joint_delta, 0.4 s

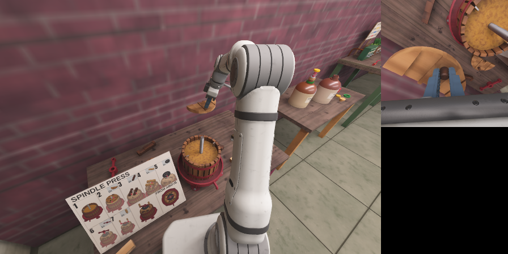R joints 10 25 89 16 62 98, 636 -50 379, 12 22 -97, -91 42 -1, 15. Torso joints 537. Base. Camera 5 137 833, 72 -11 -69, -15 -99 0

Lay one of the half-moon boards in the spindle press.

R511365689514458463485 B500500500
